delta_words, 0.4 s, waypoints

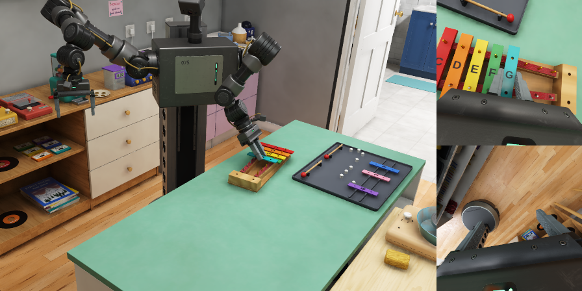R -492 662 1569, 0 100 0, -95 0 -30, 110. L 216 844 1646, 54 79 -30, -49 0 -87, 24. Base. Camera 1688, 2 44 90, 100 -5 0

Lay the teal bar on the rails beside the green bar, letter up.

R right 0 L down 11 close 24
